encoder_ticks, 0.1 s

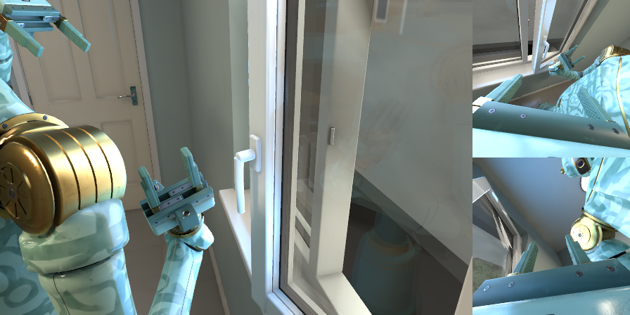R joints -10 14 -19 122 -29 119 -3, 180 -236 1505, -37 -18 91, -84 49 -24, 56. L joints 78 38 -21 130 -102 109 -14, 271 95 1645, 11 -79 -60, -98 -20 8, 110. Torso joints 678. Camera -174 -587 1740, 76 49 -42, 53 -85 -3
1938,2210,1837,3435,1719,3405,2015,56,2937,2483,1810,3522,888,3293,1884,110,678

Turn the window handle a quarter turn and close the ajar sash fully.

1960,2148,1731,3386,1820,3436,2060,56,2936,2483,1811,3522,889,3292,1885,110,678
